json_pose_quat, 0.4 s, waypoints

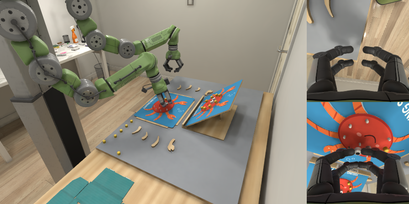R 511 93 48, 34 8 -94, -23 97 0, 11, tips 18 -13 130, 18 14 130, -18 6 130, -18 -5 131. L 514 457 74, 1 0 -100, -98 21 -1, 19, tips 18 17 131, 18 -17 131, -18 -17 130, -18 17 130. Base. Camera 606 -741 580, -17 83 -53, 98 16 -6
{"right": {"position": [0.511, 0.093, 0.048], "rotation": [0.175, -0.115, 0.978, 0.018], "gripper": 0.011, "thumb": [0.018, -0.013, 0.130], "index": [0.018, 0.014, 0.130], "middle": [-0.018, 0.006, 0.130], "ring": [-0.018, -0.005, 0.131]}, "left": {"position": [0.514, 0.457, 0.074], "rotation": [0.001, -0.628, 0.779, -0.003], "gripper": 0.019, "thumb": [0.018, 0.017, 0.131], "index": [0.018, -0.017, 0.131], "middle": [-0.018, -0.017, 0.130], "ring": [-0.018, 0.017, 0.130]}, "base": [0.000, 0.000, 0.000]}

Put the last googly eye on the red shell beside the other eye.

{"right": {"position": [0.510, 0.100, 0.044], "rotation": [0.175, -0.120, 0.977, 0.023], "gripper": 0.000, "thumb": [0.018, -0.008, 0.127], "index": [0.018, 0.006, 0.125], "middle": [-0.018, -0.002, 0.125], "ring": [-0.018, 0.004, 0.125]}, "left": {"index": [0.018, -0.017, 0.130], "middle": [-0.018, -0.018, 0.130], "ring": [-0.018, 0.016, 0.130]}}
